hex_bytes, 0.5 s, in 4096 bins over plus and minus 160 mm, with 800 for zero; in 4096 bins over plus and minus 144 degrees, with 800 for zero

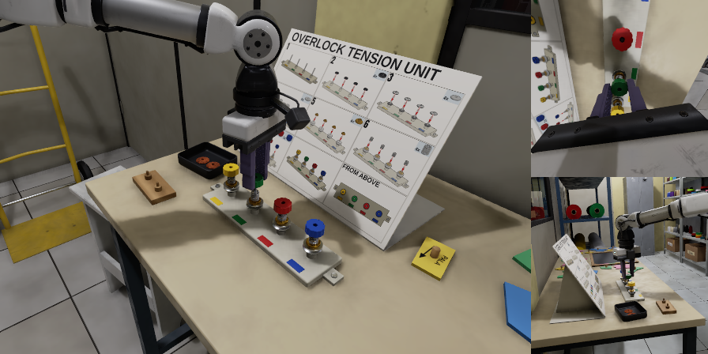R -8 330 519, 0 100 -1, -54 -1 -84, 28. Camera 417, 1 54 84, 100 -3 0

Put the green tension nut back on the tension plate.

7FF800874800800800CF5
